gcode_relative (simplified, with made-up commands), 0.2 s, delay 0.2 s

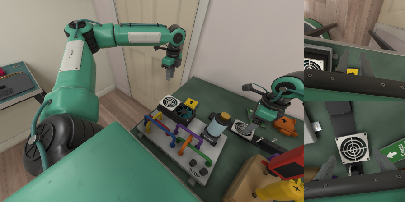R 597 -71 59, 0 0 -100, 100 -1 0, 87. L 577 346 120, -1 0 -100, 100 2 -1, 25. Base. Camera 115 56 474, 51 48 -72, 68 -73 0

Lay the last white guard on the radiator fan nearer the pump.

T1 G91 G1 X-0.2 Y-0.3 Z-0.6
T2 G91 G1 X0.3 Y0.0 Z-0.6
